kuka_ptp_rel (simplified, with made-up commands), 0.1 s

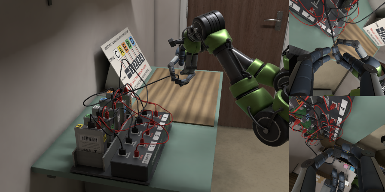R joints 19 -5 120 68 -73 159, 494 -149 236, 16 74 -65, -86 -21 -46, 18, tips 0 -17 146, 12 21 147, -12 15 147. L joints -36 12 124 19 -77 160, 472 -125 297, 24 -29 -93, 44 -82 37, 31, tips 0 24 145, 12 -24 147, -12 -24 147. Torso joints 722. Base. Camera 329 954 690, 24 -87 -43, -97 -25 -2

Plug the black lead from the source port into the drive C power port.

R: PTP_REL {A1 -0.06, A2 -0.03, A3 0.07, A4 -0.06, A5 0.04, A6 0.04}
R: GRIP(3.5)
L: PTP_REL {A1 0.05, A2 -0.05, A3 0.08, A4 0.06, A5 -0.02, A6 -0.02}
L: GRIP(31.8)
